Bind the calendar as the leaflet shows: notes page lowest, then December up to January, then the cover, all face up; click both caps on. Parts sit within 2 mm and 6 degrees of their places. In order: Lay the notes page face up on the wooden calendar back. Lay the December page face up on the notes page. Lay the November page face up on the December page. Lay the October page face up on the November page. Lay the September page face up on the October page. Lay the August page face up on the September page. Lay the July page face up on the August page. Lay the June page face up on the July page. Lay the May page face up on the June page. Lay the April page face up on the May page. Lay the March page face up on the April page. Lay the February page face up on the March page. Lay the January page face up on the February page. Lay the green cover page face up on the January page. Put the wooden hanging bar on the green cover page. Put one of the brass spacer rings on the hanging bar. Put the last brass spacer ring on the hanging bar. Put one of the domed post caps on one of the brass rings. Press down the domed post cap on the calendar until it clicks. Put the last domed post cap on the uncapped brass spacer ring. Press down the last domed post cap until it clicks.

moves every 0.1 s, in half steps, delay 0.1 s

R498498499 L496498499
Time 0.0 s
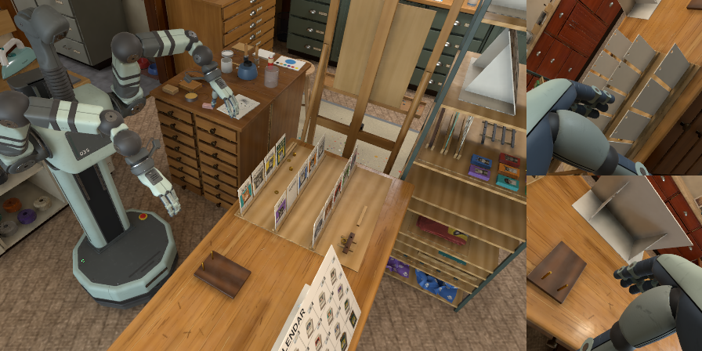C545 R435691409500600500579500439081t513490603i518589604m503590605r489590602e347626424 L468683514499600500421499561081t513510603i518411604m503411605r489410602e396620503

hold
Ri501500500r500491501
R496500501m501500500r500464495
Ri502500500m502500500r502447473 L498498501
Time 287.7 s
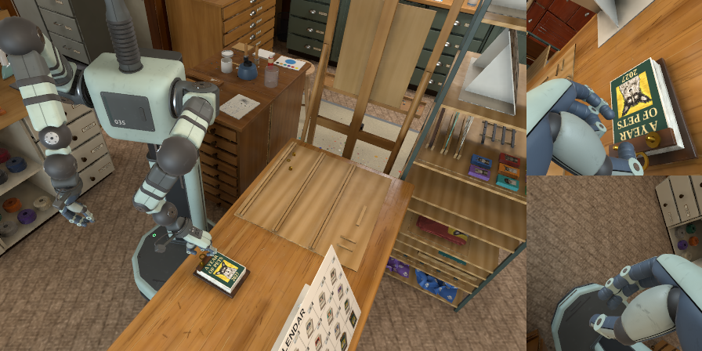C545 R383696392551586493415552511015t512525605i520552605m506552605r492534555e366585435 L460736393499600499400499508018t514482591i514439592m506464563r492466556e455631393

L499468502
hold
hold
hold
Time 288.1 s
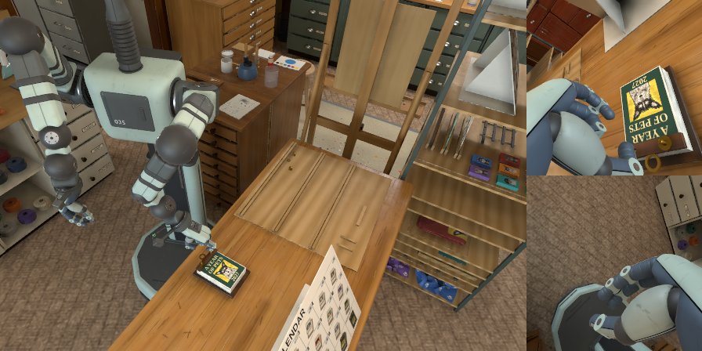C545 R383696392551586493415552511015t512525605i520552605m506552605r492534555e366585435 L460730393499600500400499508018t514482591i514439592m506464563r492466556e455624394

hold
L499498504 B499499503
B494497513
B488495527
L500496506500500500500 B482492540
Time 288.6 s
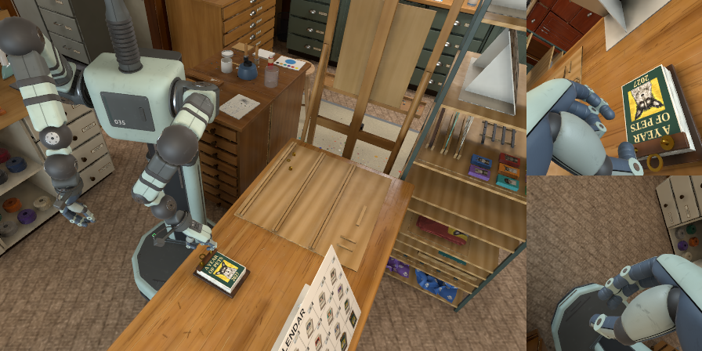C545 R384696393551586494415552510015t512525605i520552605m506552605r492534555e366585435 L461730395499600500400499507018t514482591i514439592m506464563r492466556e456624396

L500496506 B476489552
B472486562
B469485570
B467484574
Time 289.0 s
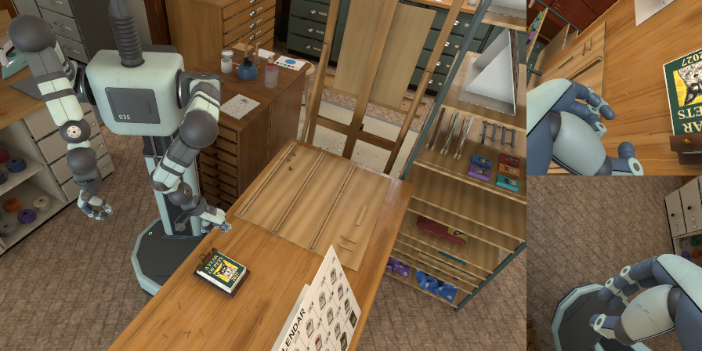C545 R396696401552586501414552497015t512525605i520552605m506552605r492534555e372584440 L471730414499600500400499492018t514482591i514439592m506464563r492466556e467624414

B466483576
B467482576
L497498503 B469484571
B472486564
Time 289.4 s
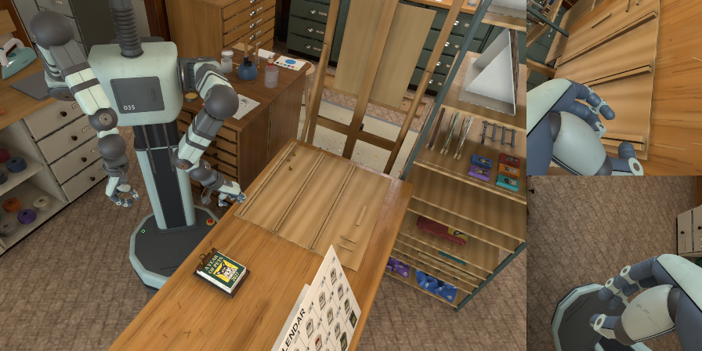C545 R411696415550586513417552478015t512525605i520552605m506552605r492534555e378585448 L481730444499600500405499470018t514482591i514439592m506464563r492466556e476624443

B475488556
B480491544
B486494531
B492497517
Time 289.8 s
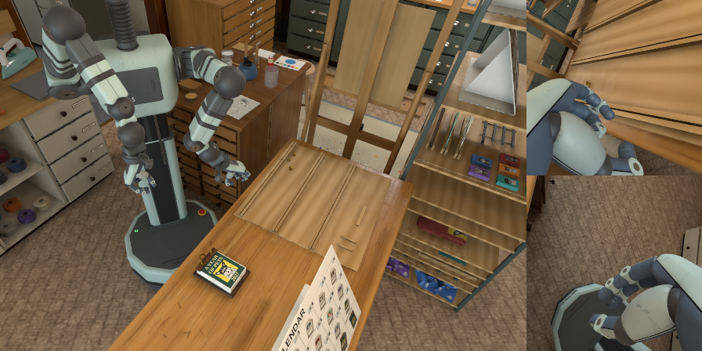C545 R419696428547586521422552465015t512525605i520552605m506552605r492534555e382585454 L484730469499600499411499455018t514482591i514439592m506464563r492466556e479624467

hold
hold
hold
hold
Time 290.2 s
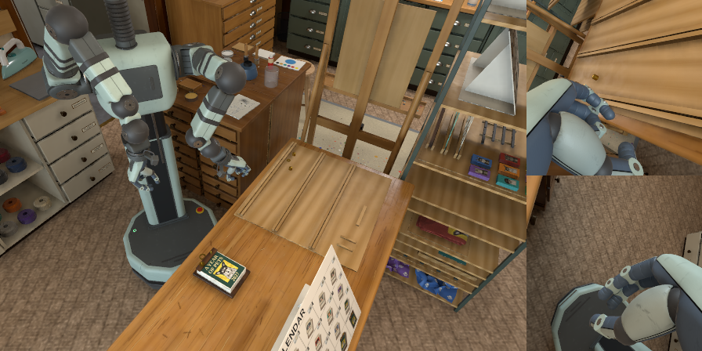C545 R420696430547586522423552463015t512525605i520552605m506552605r492534555e383585456 L484730473499600500412499452018t514482591i514439592m506464563r492466556e480624471

hold
L505500512500508500500
L513504520500518500500
L522506526500528500500
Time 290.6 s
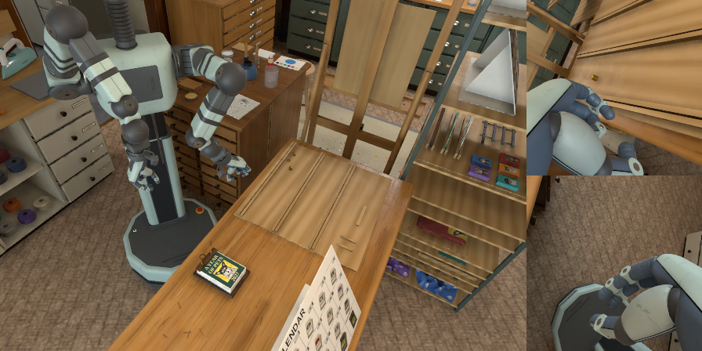C545 R420696430547585522423552462015t512525605i520552605m506552605r492534555e383585456 L484730473499600500411499454018t514482591i514439592m506464563r492466556e480624471

L529508532500536500500
L532508537500538500500
L531508539500540500500
L529508539499538498500
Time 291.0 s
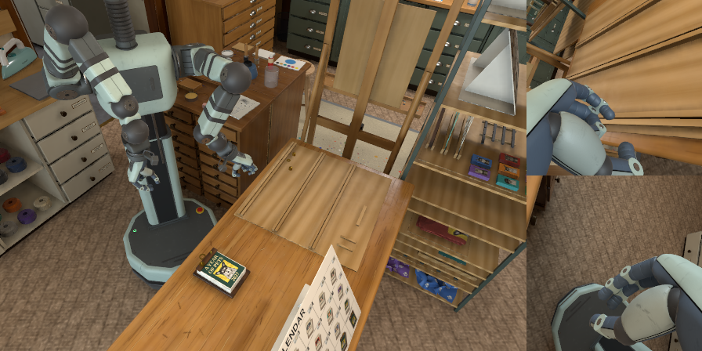C545 R420696430547586522423552463015t512525605i520552605m506552605r492534555e383585456 L490732480499600500403499476018t514482591i514439592m506464563r492466556e484625473

L530508537499538498500
L530508537500538500500
L532508537500538500500
L532510537500538500500e564506564
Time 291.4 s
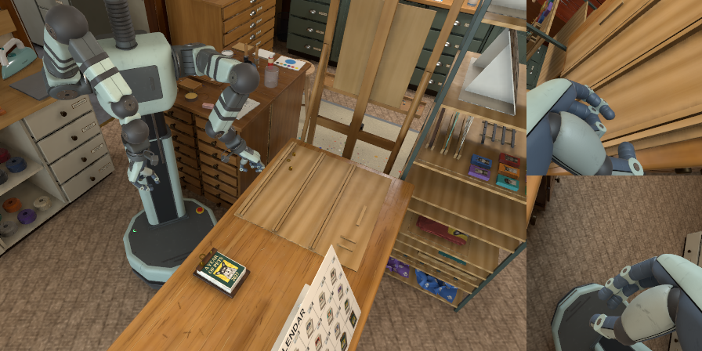C545 R420696430547585522423552463015t512525605i520552605m506552605r492534555e383585456 L497734487499600500400499505018t514482591i514439592m506464563r492466556e490627478

L528508536500538500500e572492587
L523506531498532499500e562480588
L519504523498526499500
L515504521500522500500
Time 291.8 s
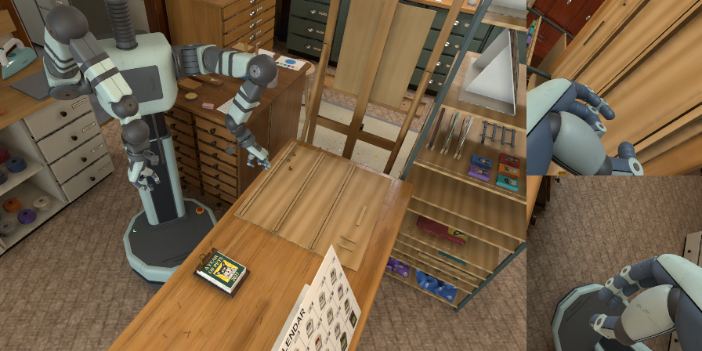C545 R421696430547586522423552463015t512525605i520552605m506552605r492534555e382585456 L504737495499600500405499531018t514482591i514439592m506464563r492466556e504626494

L514504518500522500500e530486574
L514502518500524500500e528498575
L518502519500524500500e524508568
L519504522500526500500e519514555
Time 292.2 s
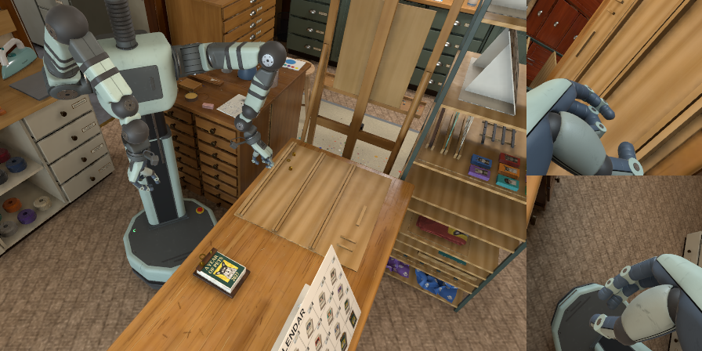C545 R420696430547586522423552463015t512525605i520552605m506552605r492534555e382585456 L507738499499600500411499545018t514482591i514439592m506464563r492466556e511623510

L524506527498532499500e516520543
L527506532498538499500e513522545
L528506534498540499500
L530506535498540499500
